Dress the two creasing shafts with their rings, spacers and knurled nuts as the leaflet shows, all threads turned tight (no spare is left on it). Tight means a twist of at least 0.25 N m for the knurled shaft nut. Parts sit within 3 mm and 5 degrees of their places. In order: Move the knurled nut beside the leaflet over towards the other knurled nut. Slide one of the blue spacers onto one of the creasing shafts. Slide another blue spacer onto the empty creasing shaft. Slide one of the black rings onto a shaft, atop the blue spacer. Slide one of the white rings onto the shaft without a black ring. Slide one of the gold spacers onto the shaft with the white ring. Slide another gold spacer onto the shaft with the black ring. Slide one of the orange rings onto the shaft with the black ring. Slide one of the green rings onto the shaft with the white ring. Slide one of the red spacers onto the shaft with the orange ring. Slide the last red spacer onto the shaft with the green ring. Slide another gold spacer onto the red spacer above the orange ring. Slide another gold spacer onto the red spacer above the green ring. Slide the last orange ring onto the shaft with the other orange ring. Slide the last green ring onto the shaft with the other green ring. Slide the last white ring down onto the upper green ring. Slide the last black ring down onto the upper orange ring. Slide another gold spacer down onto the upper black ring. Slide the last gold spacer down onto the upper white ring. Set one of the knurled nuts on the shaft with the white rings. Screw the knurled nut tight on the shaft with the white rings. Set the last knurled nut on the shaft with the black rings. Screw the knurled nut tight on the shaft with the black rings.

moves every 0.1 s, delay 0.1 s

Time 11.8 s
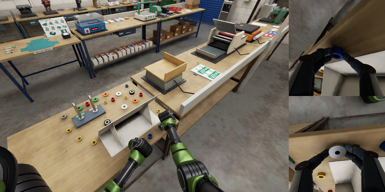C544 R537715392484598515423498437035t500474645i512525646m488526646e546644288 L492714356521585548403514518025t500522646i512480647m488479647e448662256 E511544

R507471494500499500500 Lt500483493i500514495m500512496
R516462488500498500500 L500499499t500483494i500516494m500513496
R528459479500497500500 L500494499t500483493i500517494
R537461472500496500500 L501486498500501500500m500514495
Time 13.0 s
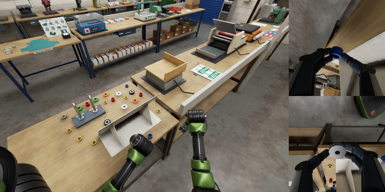C544 R568684369483598514431498428034t500474644i512525646m488526646e558656267 L500696351532586540410514542020t500519644i512480646m488482646e446662254 E511544

R545467466500495500500 L521470485500522500500
R545466466500495500500 L521470485500521500500
R544466466500495500500 L520471486501521500500
R544466467499495500500 L519473487501519500500
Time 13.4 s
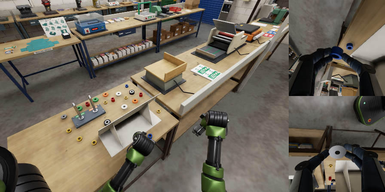C544 R583672358482597513435498424034t500474644i512525646m488526646e562657263 L507686346541586531424514564020t500519644i512480646m488482646e446662254 E511544

R542468468499495500500 L515479490500515499500
R539470470499495500500 L510485493500510499500
R531476476 L505492495500506500500
R521482483500498500500 L501496497500503500500
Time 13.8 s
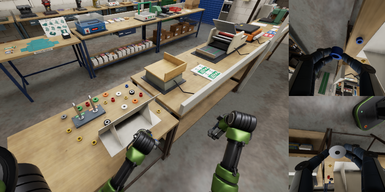C544 R598662347481597511440497420034t500474644i512525646m488526646e568657263 L513678342547585522438514577020t500519644i512480646m488482646e447662255 E511544

R511490490
Lt500486495
hold
hold
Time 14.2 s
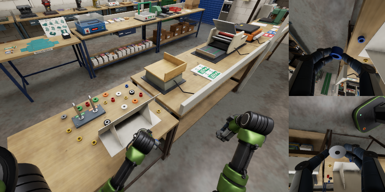C544 R603657343480597511441497419034t500474644i512525646m488526646e571656263 L514677342547586521440514579020t500519644i512480646m488482646e447662255 E511544

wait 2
R498499499 L499500499
L498500500
Li500516494m500512495
hold
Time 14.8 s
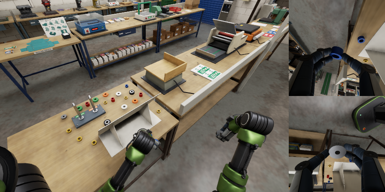C544 R603657343481597511441497419034t500474644i512525646m488526646e571656263 L513678342547586521440514579020t500519644i512480646m488482646e447662255 E511544

Rt500519494i500483495
hold
R499498499
E507500
E528501
E560502
E595503
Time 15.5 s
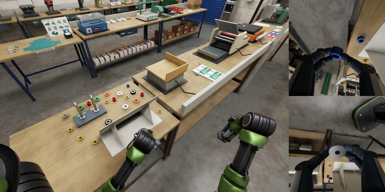C544 R606657340481597511439497421034t500474644i512525646m488526646e572656261 L516678342548586520442514580020t500519644i512480646m488482646e447662257 E512544

E624504
E643504
E649505
R499499500 E642505
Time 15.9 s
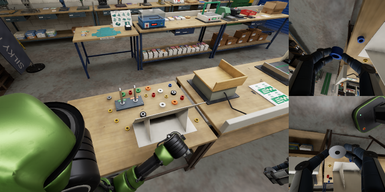C545 R642657283488597519410497456034t500474644i512525646m488526646e577656227 L562678323552586497483514598020t500519644i512480646m488482646e463662277 E538545

E622504
E591503
E555501
hold
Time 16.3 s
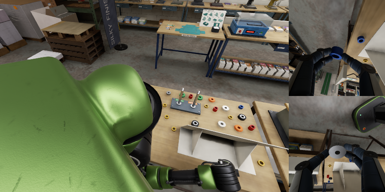C546 R647657202499597522400497508034t500474644i512525646m488526646e562655188 L599677278543586471536514592020t500519644i512480646m488482646e491661289 E569546

hold
hold
hold
hold
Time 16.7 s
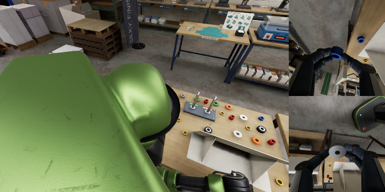C546 R643657188501597522402497518034t500474644i512525646m488526646e558655182 L603677268540586467544514589020t500519644i512480646m488482646e496661290 E575546

hold
E497501
E483503
Lt500487496i500517493 E457508
E424513
E391519
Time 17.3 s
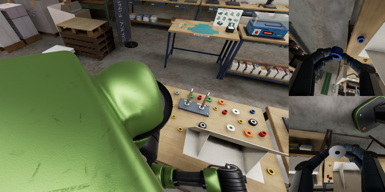C547 R647657202499597522400497508034t500474644i512525646m488526646e562655188 L599677278543586471536514592021t500519644i512481646m488483646e491661290 E569547

E365523
E349525
E343526
E349525
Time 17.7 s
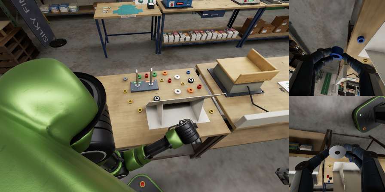C552 R642655285488597519411497455034t500474644i512525646m488526646e577654229 L561675325552586497482514597021t500520645i512481646m488483646e463660278 E538552

E365523
E391519
E424513
hold
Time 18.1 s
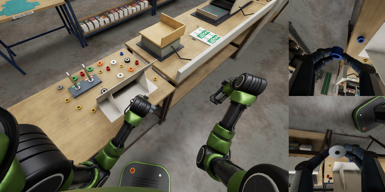C558 R594654354480597509448497415034t500474644i512525646m488526646e568652272 L504674346545586525434514573021t500520645i512481646m488483646e445658254 E506557

hold
hold
hold
hold
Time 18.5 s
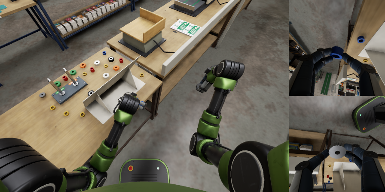C559 R581653364479597507457497410034t500474644i512525646m488526646e564652279 L493674346543586529426514566021t500520645i512481646m488483646e444658249 E500558

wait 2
B499500499
Lt500485495i500515495m500511496 B496502498
B491505495
B485508491
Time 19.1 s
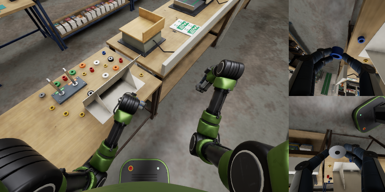C559 R581654363479597507457497410034t500474644i512525646m488526646e564652279 L493674346542586529426514566021t500520645i512481646m488483646e443658248 E500558

B479510487
B474513485
B469515482
B465518479
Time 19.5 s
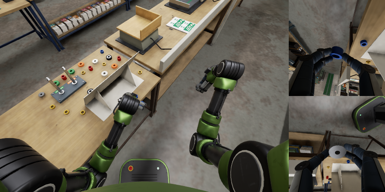C559 R581653363479597507457497410034t500474644i512525646m488526646e564652280 L493674345542586529426514566021t500520645i512481646m488483646e444658249 E500558

B460520475
Lt500487495m500510496 B456523473
R498498498 B452525471
B448527469
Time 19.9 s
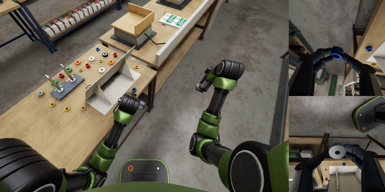C559 R581654363479597507457497410034t500474644i512525646m488526646e564652282 L493674346542586529426514566021t500520645i512481646m488483646e444658250 E500558

B445528466
B442530464
B439532463
B436533462
